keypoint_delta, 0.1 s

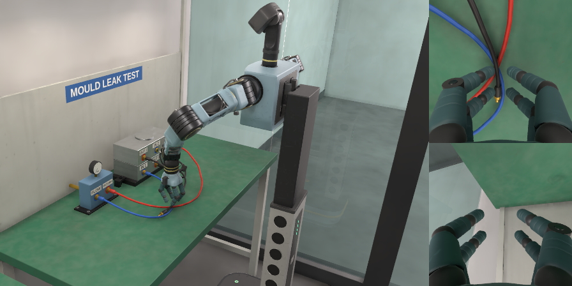R 68 741 2260, -44 77 46, -67 5 -74, 45, tips 19 -31 131, 19 31 131, -19 30 131, -19 -31 131. L -118 890 1541, 4 100 6, 81 0 -59, 16, tips 19 16 130, 19 -16 131, -19 -16 131, -19 16 130. Base. Camera 948, 2 38 93, 100 -7 0

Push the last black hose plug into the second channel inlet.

R500500500500500500500500500t500500500i500500500m500500500r500500500 L490513487501497534525496513t500488495i500519492m500519492r500481492 B500500500
